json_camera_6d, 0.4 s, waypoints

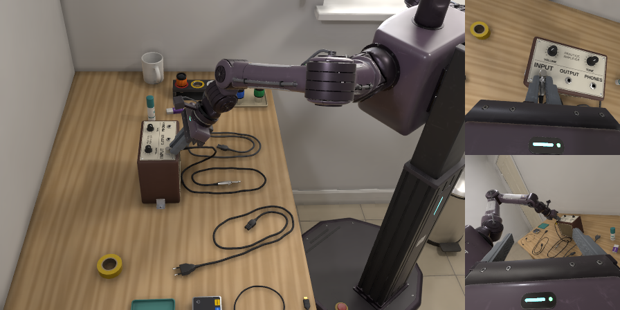R 219 -500 1504, -53 62 -58, -80 -15 58, 110. L -154 -21 1324, -61 60 51, -18 -74 65, 11. Camera 1085, 4 -73 -68
{"right": {"position": [0.219, -0.500, 1.504], "rotation": [-0.272, -0.769, -0.578, -0.803, -0.150, 0.577], "gripper": 0.110}, "left": {"position": [-0.154, -0.021, 1.324], "rotation": [-0.771, -0.303, -0.560, -0.182, -0.738, 0.650], "gripper": 0.011}}

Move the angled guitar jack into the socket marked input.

{"right": {"position": [0.217, -0.499, 1.502], "rotation": [-0.271, -0.769, -0.579, -0.803, -0.151, 0.576], "gripper": 0.110}, "left": {"position": [-0.154, -0.023, 1.322], "rotation": [-0.766, -0.311, -0.562, -0.181, -0.735, 0.654], "gripper": 0.000}}
